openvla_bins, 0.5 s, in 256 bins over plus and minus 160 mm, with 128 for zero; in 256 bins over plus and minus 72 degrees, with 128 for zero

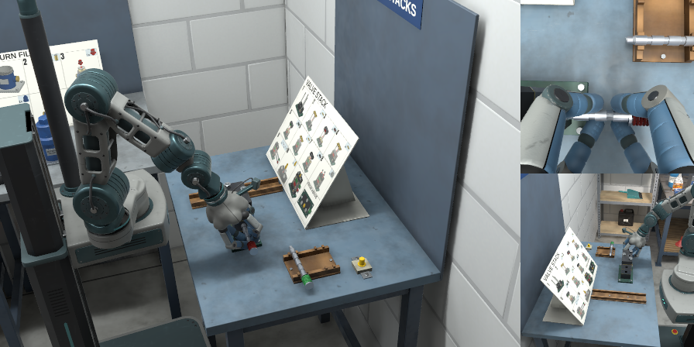R -32 165 1613, 45 67 59, -40 74 -54, 20, tips 0 -19 157, 19 0 156, 0 20 156, -19 0 157. Base. Camera 1080, -5 -84 -54

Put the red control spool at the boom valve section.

128 128 128 128 128 128 51 128 114 133 146 130 135 130 145 135 106 130 137 128 128 128
